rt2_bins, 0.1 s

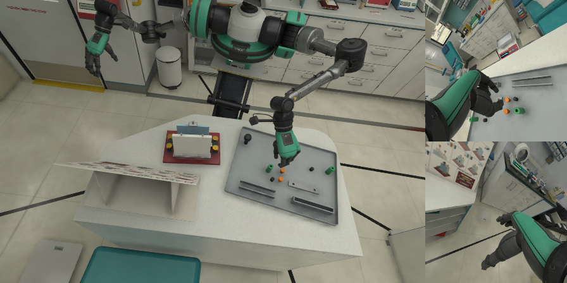R 399 -521 222, -1 0 -100, 98 -20 -1, 96, tips 15 -12 123, 21 106 124, 4 106 125, -13 107 122, -28 104 102. L 585 269 156, -5 12 -99, -87 -50 -2, 9, tips 16 -30 123, 16 -65 124, 6 -44 73, -9 -40 65, -21 -39 59. Base. Camera 1054 84 868, -55 -9 -83, -27 96 8

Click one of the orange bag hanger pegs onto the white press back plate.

0 128 128 128 128 128 128 0 128 128 128 128 128 128 128 128 128 128 128 128 128 128 128 128 139 115 129 128 128 211 128 128 128 128 128 128 128 128 128 128 128 128 128 128 128 128 128 128
